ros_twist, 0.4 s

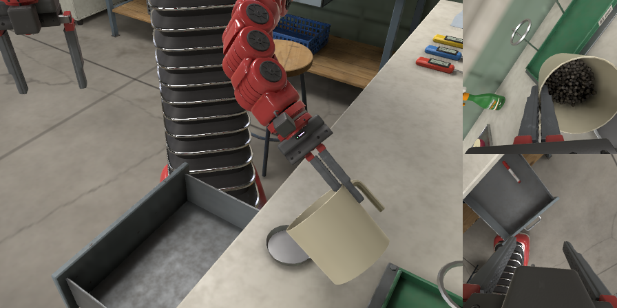R 645 -321 498, 0 0 -100, 0 -100 0, 80. L 852 124 361, 68 50 -53, 13 -80 -59, 3. Camera 1273 -143 840, -75 13 -64, 18 98 0

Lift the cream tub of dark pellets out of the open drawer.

right_twist: {linear: {x: 0.000, y: 0.000, z: 0.000}, angular: {x: 0.00, y: 0.00, z: 0.00}}
right_gripper: {position: 0.080}
left_twist: {linear: {x: 0.000, y: 0.000, z: 0.000}, angular: {x: 0.00, y: 0.00, z: 0.00}}
left_gripper: {position: 0.000}
